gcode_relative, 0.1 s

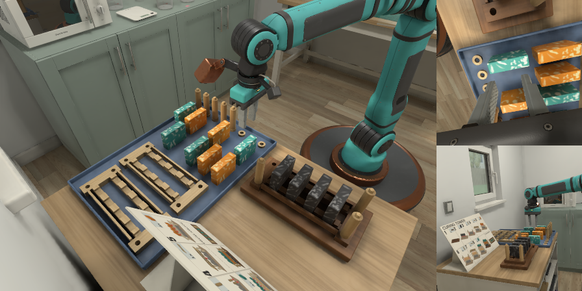R 681 -232 964, 0 0 -100, 100 6 0, 35. Camera 1153 128 1436, -50 -51 -70, -71 71 -1

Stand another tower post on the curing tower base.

G91 G1 X-12.7 Y-19.2 Z-2.8
